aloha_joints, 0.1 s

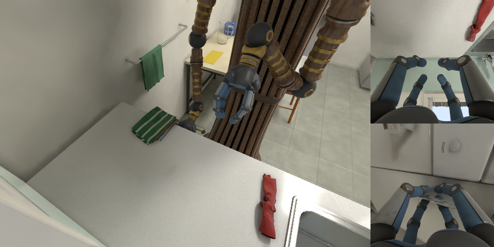R joints -56 -27 10 66 65 36 8, 426 -198 734, 90 12 -42, 39 -66 64, 23, tips 0 -21 179, 20 0 179, 0 22 179, -20 0 180. L joints -26 -10 -13 146 -31 -103 -16, 474 87 1218, 63 9 -77, -63 63 -45, 48, tips 0 34 179, 34 0 179, 0 -34 179, -33 0 179. Torso joints 637. Camera 936 250 1701, -53 -40 -75, -61 79 0
[-0.448, -0.183, -0.226, 2.554, -0.534, -1.804, -0.274, 0.24, 0.000, 0.034, 0.179, 0.034, 0.000, 0.179, 0.000, -0.034, 0.179, -0.033, 0.000, 0.179, -0.971, -0.468, 0.177, 1.155, 1.138, 0.627, 0.140, 0.12, 0.000, -0.021, 0.179, 0.020, 0.000, 0.179, 0.000, 0.022, 0.179, -0.020, 0.000, 0.180, 0.637]

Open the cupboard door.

[-0.448, -0.183, -0.226, 2.554, -0.534, -1.804, -0.274, 0.24, 0.000, 0.034, 0.179, 0.034, 0.000, 0.179, 0.000, -0.034, 0.178, -0.034, 0.000, 0.179, -0.971, -0.469, 0.177, 1.155, 1.138, 0.626, 0.140, 0.07, 0.000, -0.016, 0.179, 0.014, 0.000, 0.179, 0.000, 0.016, 0.179, -0.014, 0.000, 0.180, 0.637]
